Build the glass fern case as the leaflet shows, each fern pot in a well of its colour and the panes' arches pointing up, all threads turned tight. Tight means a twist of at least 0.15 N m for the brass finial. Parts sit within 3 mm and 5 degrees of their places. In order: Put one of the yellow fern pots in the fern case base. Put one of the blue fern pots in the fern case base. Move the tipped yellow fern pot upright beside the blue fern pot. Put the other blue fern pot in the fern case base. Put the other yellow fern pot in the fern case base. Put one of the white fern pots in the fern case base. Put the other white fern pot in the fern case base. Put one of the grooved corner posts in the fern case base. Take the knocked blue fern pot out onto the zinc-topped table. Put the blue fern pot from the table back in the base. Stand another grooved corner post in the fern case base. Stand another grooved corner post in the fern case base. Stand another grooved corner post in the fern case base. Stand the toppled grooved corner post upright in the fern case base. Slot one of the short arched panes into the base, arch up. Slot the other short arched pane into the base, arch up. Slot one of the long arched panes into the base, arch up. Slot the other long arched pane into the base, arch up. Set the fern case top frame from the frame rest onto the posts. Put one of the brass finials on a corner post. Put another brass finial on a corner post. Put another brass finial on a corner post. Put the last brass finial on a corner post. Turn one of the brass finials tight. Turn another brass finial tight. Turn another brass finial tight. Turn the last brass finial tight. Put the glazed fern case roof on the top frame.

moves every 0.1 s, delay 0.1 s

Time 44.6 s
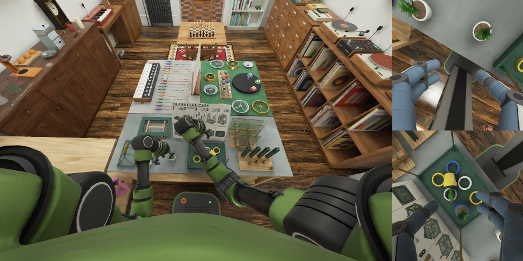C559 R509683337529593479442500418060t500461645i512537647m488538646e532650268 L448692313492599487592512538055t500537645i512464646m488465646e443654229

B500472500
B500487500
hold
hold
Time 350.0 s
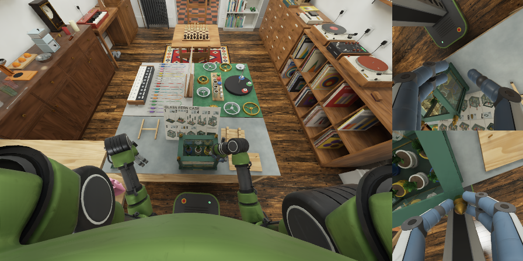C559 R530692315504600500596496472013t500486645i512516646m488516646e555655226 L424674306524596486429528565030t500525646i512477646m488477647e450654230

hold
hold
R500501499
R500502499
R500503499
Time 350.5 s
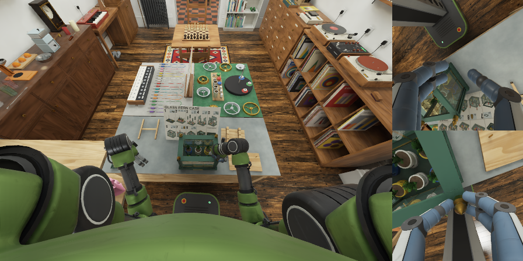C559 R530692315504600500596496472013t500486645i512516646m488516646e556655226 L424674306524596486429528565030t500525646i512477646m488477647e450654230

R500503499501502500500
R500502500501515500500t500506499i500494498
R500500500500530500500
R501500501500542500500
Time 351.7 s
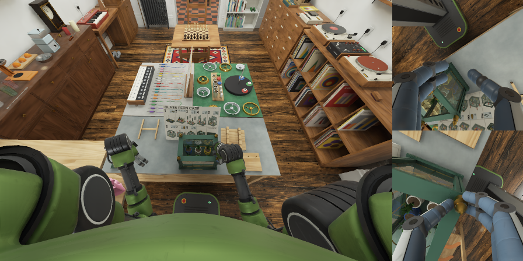C559 R530693316503600497544496410013t500487646i512516646m488517646e560653220 L423674306524596486429528565030t500525646i512477646m488477647e450654230

R500499498502500501500t500504498i500495498m500494498 L503494507501495498500t500499500m500501500
R501497496503500503500t500501499i500498499m500498499 L507489516502489495500t500495499i500502500m500503499
R501496496t500499500i500501500m500501500 L514487530505479491500t500498500i500501501m500501500
R500496497500497501500t500499500i500503500m500503500 L519488542507471487500i500501500
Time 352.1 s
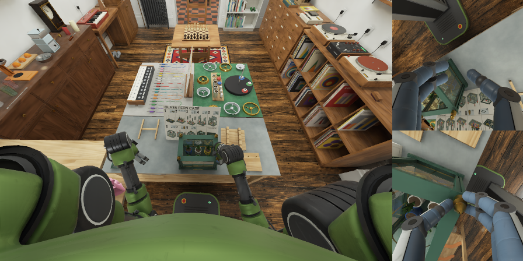C559 R530693315501600499544499410014t500485646i512516646m488517646e560653218 L425672309528595489425529560027t500522645i512478646m488478646e449654232

R498494499493483495500t500498500i500504500m500504500 L523490551508463484500t500501500
R497492500485467489500t500497499i500505500m500505500 L524491557509458482500
R495490502479452481500t500492499i500506500m500505500 L522492561509455482500
R494490502478443476500t500491499i500503500m500502500 L519492564509453482500
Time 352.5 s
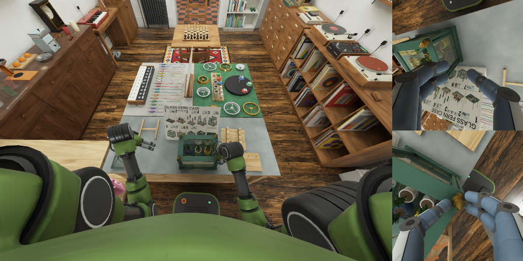C559 R530692315506600494556492418021t500482646i512520646m488520646e559654223 L432669324543590509414538534027t500522646i512479646m488478647e445656242

R492491500481439471500t500495500m500501500 L515492565508451481500
R492493497486438469500t500499500 L511491565508449481500
R493496493493437471500 L506491564508447480500
R496497490498435478500 L501491562508444480500
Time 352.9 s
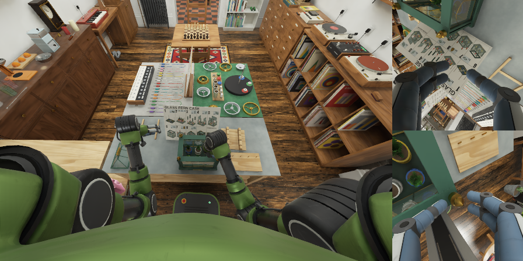C559 R529689314548587492586451482031t500475645i512523646m488523646e554656240 L438666348545576546419557484027t500523645i512479646m488478647e443656250

R500499489501433487500 L497493558507442480500
R504499490501431494500 L494495554506440481500
R507500491500430498500 L492498548505440481500
R508500493500429500500 L490500541504440482500
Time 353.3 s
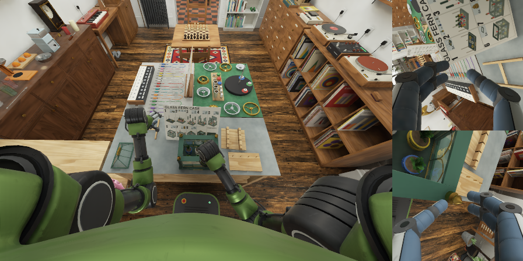C559 R529688313551579534566438543030t500476645i512523646m488523646e559655235 L437664370520564574458574447027t500523645i512479646m488478647e442655260

R508500494500430500500 L489503532503440483500
R508500496500431500500 L490505523502441484500
R507499497500433500500 L492508513501442485500
R507499498500435500500 L495509506500444486500
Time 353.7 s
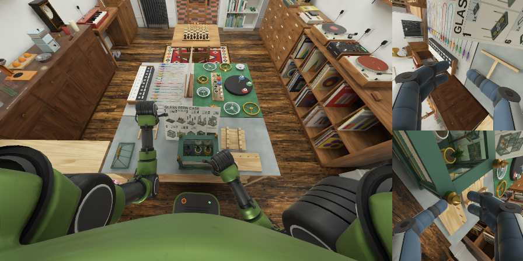C559 R530688312511579560515438577030t500476645i512523646m488523646e566652219 L432665381478562576514579440027t500523645i512479646m488478647e442653269

R507499500500437499500 L499510499500446487500
R507500501501437499500 L504510493499446488500
R507500503501437499500 L510511488499446489500
R506500504500435500500 L517512483498444489500
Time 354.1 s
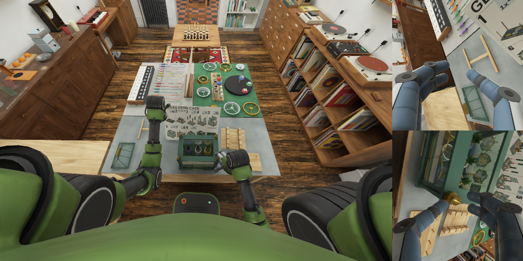C559 R532688312468579553460438567030t500476645i512523646m488523646e561651212 L431669380447567551557573463027t500523645i512479646m488478647e445651277

R505500506500433499500 L525513478498442490500
R504499507500431499500 L533513473497440490500
R503499507500430499500 L541512471496439491500
R501499507500429500500 L550511470496439492500
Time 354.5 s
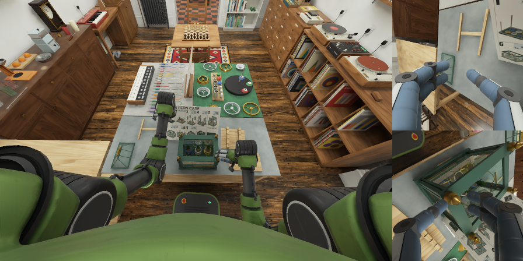C559 R533688313442578522427438528030t500476645i512523646m488523646e554654222 L437673374435574514575566501027t500523645i512479646m488478647e449648285

R499499507500428500500 L556510470496440493500
R497499507500428500500 L560510472496443494500
R495499507501428500500 L560512476496447495500
R493499505501429500500 L554518481496455496500
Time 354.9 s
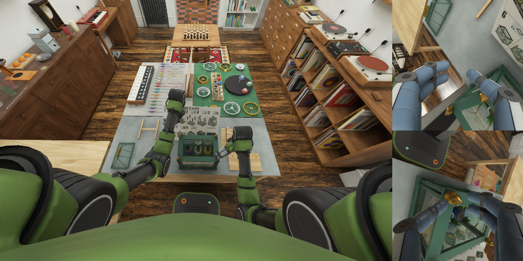C559 R532688315447578467434438458030t500476645i512523646m488523646e553656240 L458677362450579464560561552027t500523645i512479646m488478647e453645291

R492499504501430500500 L543523485497465497500
R492499502501433500500 L527527491498478498500
R492499501501443500500 L513525495
R495499500501462500500 L503517497
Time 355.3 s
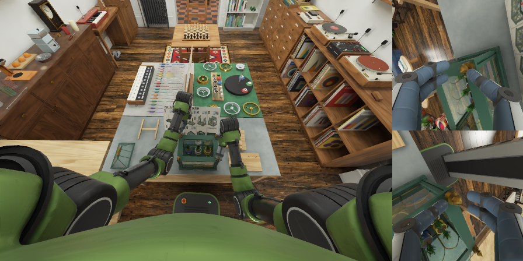C559 R531688316481578441477438425030t500476645i512523646m488523646e551655253 L471684357469578446539562568027t500523645i512479646m488478647e457643293

L500508498
hold
hold
hold
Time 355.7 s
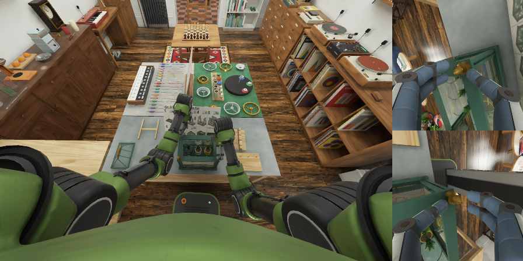C559 R531688316502579439503439421030t500476645i512523646m488523646e550655255 L472688357471578445537562569027t500523645i512479646m488478647e457643293

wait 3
L500499499
hold
hold
R500502499t500505500i500495500m500495500 L501501500501500500500t500494500i500505500m500506500
R500505498t500511500i500489500m500489500 L502503500t500497500i500501500m500502500
